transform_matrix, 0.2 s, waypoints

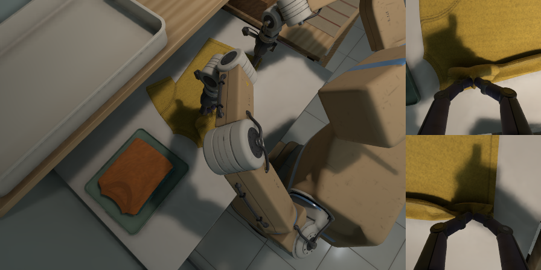R 448 -178 39, 13 2 -99, 12 -99 0, 0, tips 0 -9 144, 0 7 144. L 446 98 78, 11 1 -99, -18 -98 -3, 0, tips 0 9 143, 0 -7 144. Base. Camera 194 380 826, 27 -24 -93, -78 -63 -6
right matrix: 0.984 0.119 0.134 0.448 0.118 -0.993 0.019 -0.178 0.136 -0.003 -0.991 0.039; gripper: 0.000; thumb: 0.000 -0.009 0.144; index: 0.000 0.007 0.144
left matrix: 0.976 -0.184 0.113 0.446 -0.186 -0.983 0.008 0.098 0.110 -0.029 -0.994 0.078; gripper: 0.000; thumb: 0.000 0.009 0.143; index: 0.000 -0.007 0.144
base: 0.000 0.000 0.000

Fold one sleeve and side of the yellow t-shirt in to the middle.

right matrix: 0.983 0.120 0.137 0.443 0.118 -0.993 0.021 -0.179 0.139 -0.004 -0.990 0.043; thumb: 0.000 0.003 0.138; index: 0.000 -0.011 0.135
left matrix: 0.986 -0.115 0.119 0.434 -0.117 -0.993 0.011 0.096 0.117 -0.025 -0.993 0.093; thumb: 0.000 -0.019 0.125; index: 0.000 0.032 0.114
